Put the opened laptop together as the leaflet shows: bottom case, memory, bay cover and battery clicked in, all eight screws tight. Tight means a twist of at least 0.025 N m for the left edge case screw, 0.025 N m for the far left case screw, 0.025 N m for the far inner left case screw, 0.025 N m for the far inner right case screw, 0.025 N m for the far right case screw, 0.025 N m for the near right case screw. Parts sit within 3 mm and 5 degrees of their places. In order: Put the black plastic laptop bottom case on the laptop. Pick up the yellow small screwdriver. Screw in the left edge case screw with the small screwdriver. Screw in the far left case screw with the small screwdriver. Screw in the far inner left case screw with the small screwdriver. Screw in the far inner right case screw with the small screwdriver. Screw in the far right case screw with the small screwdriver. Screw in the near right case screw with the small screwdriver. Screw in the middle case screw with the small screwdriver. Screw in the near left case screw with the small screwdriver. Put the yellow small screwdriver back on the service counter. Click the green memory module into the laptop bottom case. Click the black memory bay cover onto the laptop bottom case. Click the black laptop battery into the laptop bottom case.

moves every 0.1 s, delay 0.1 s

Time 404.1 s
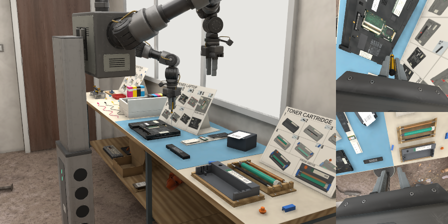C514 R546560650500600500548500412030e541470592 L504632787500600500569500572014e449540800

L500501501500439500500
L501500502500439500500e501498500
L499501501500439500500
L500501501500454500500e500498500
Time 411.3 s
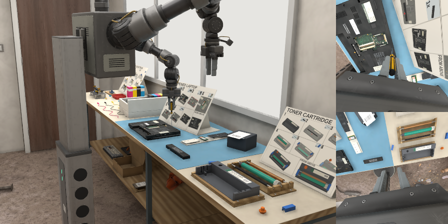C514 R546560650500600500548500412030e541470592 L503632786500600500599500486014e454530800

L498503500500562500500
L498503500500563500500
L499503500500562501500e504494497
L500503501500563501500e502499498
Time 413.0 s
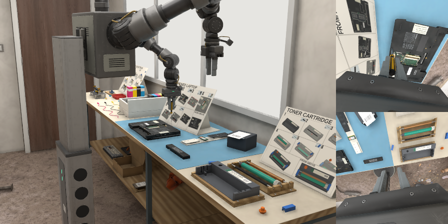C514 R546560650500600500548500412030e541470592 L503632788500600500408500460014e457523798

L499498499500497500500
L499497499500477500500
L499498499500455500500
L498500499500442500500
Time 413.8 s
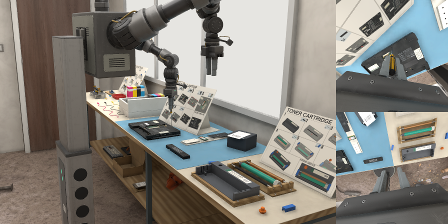C514 R546560650500600500548500412030e541470592 L502632787500600500479500402014e453529800

L501500499500439501500
L501500498500439501500
L501500498500439500500e498510499
L501500499500439500500
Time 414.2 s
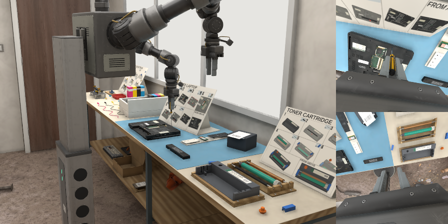C514 R546560650500600500548500412030e541470592 L503632786500600500560500420014e451534800

L502500500500440500500
L501500500500440500500
L501500500500439500500e499509498
L501500500500439500500e502504498
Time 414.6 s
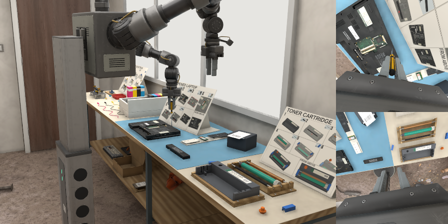C514 R546560650500600500548500412030e541470592 L503632786500600500600500493014e450539800

L501500500500439500500e501501499
L501500501500439500500e502500499
L501500501500439500500e503498499
L501500501500439500500
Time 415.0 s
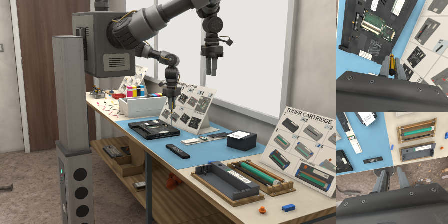C514 R546560650500600500548500412030e541470592 L504632786500600500570500571014e450540800

L500500501500439500500e500500500
L500501501500439500500e500500500
L500500502500443500500
L499502501500463500500
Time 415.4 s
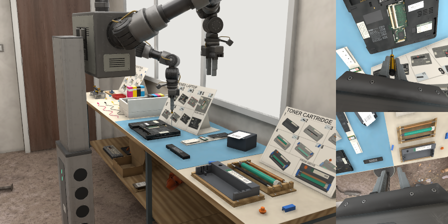C514 R546560650500600500548500412030e541470592 L504632787500600500492500600014e450540799

L500503500500488500500
L500503499500521500500
L500502499500546500500
L500503499499558500500
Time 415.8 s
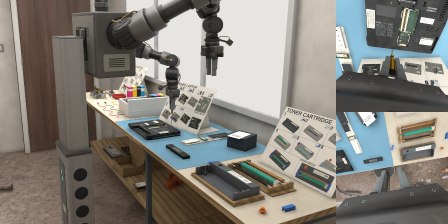C514 R546560650500600500548500412030e541470592 L504632787500600500472499596014e450541799

L500503499499561500500
L500503498500562500500
L500503498500562500500
L499503498500562500500
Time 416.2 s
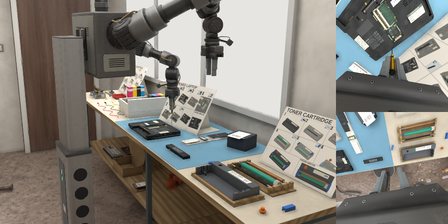C514 R546560650500600500548500412030e541470592 L504632787500600500551500586014e451537799

L499503498500563500500e504487500
L499503499499563500500
L498503499499562500500
L498503500499562500500
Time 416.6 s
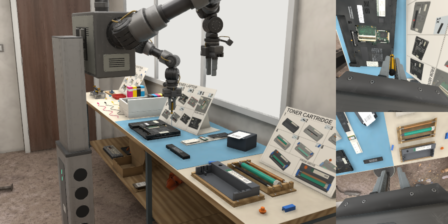C514 R546560650500600500548500412030e541470592 L503632786499600501599501517014e453532799

L498503499500562500500e504486499
L498503501499561500500
L498503501499562500500
L498503501499563500500
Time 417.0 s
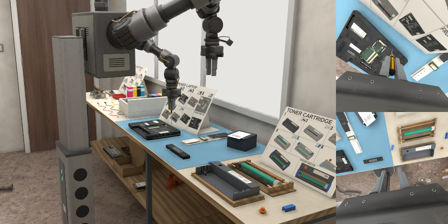C514 R546560650500600500548500412030e541470592 L503632786500600501578500437014e455527799

L499503501500563500500
L499503501500563500500e504496498
L499503501500562500500e500500500
L499503501500562500500e498503501
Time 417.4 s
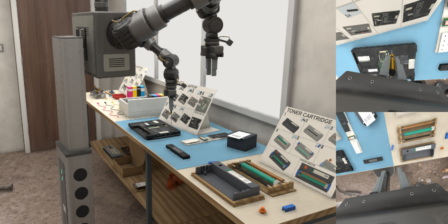C514 R546560650500600500548500412030e541470592 L502632787500600500503500400014e457523798

L500503502499561500500e500502500
L501503502499562501500e500504499
L500503501500558500500
L500503500500539500500
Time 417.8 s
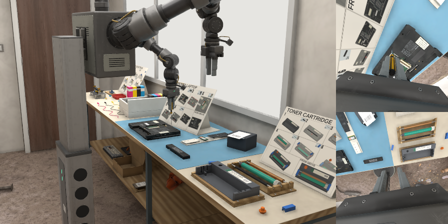C514 R546560650500600500548500412030e541470592 L503632788500600500427500432014e457523798

L500503500500517500500
hold
hold
L499500500
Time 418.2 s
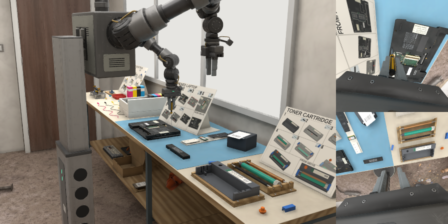C514 R546560650500600500548500412030e541470592 L503632788500600500408500460014e457522798

L499498500500497500500
L499497499500478500500
L499498499500456500500
L499499498500444500500
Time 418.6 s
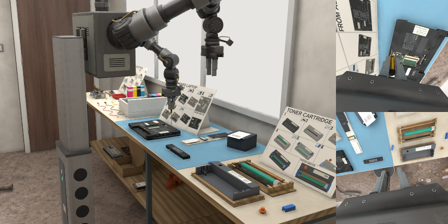C514 R546560650500600500548500412030e541470592 L503632788500600500413500450014e457522798

L499500499500441500500
L500500498500441500500
L500501499500441500500
L500500499500440500500
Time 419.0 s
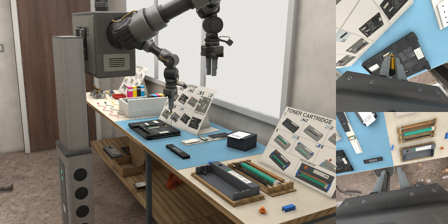C514 R546560650500600500548500412030e541470592 L502632787500600500476500403014e454528800

L500500498500440500500
L501500498500441500500
L501500498500440500500
L502500500500440500500
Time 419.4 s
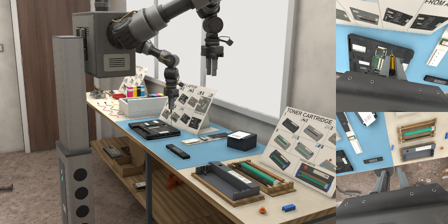C514 R546560650500600500548500412030e541470592 L502632786500600500556500417014e451534800

L501500500500440500500e498509499
L501500500500441500500
L502499500500441500500
L501500500500441500500e500508498
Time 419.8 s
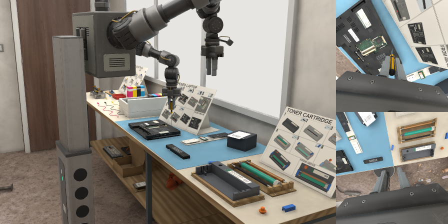C514 R546560650500600500548500412030e541470592 L503632786500600500599500486014e450538800

L501500501500441500500e501503499
L501500500500441500500e502500499
L501500500500440500500e501500499
L501500501500440500500e501500499
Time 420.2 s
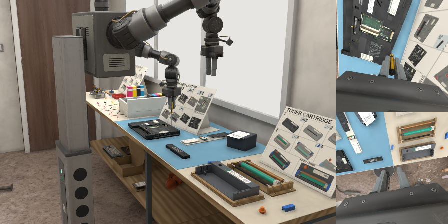C514 R546560650500600500548500412030e541470592 L504632786500600500577500564014e450540800

L500501501500440500500e499501500
L500501501500440500500e500500500
L500501501500445500500
L500501501500464500500e499501500
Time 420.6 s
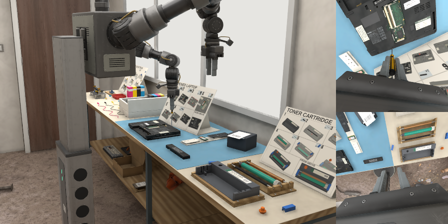C514 R546560650500600500548500412030e541470592 L504632787500600500504500600014e450540799

L499503500500485500500
hold
hold
hold
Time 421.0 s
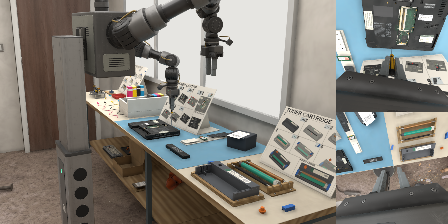C514 R546560650500600500548500412030e541470592 L504632787500600500472500596014e450540799

hold
hold
hold
L500502500
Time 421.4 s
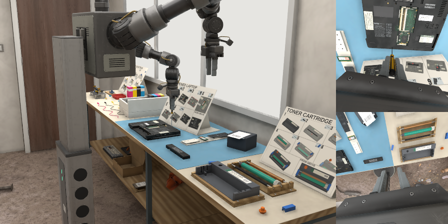C514 R546560650500600500548500412030e541470592 L504632787500600500472500596014e450540799

L500502500500502500500
L500503500500507500500
L500503500500515500500
L500503501499525500500
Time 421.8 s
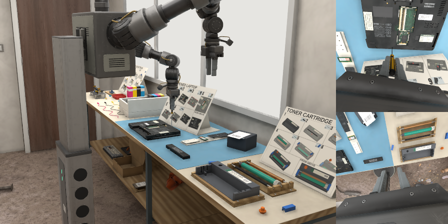C514 R546560650500600500548500412030e541470592 L504632787500600501475499597014e450540799

L500503499500534500500
L500503499500543500500
L500503499500550500500
L500503498500553500500
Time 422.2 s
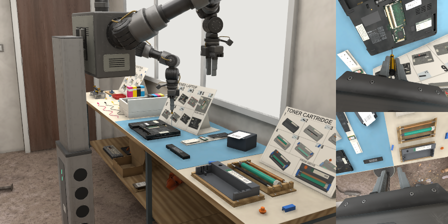C514 R546560650500600500548500412030e541470592 L504632787500600500519500598014e451538799

L500503498500554500500
L499503498500554500500
L499503499499554500500
L499503500499554500500
